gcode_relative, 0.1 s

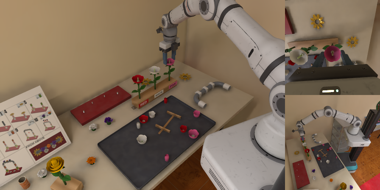R 775 5 899, 1 0 -100, 34 -94 1, 54. Base. Camera -202 500 1553, 73 -24 -63, -36 -93 -6

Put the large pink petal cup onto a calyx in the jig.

G91 G1 X0.0 Y0.0 Z0.0 A0.0 B0.0 C0.0 S67.0
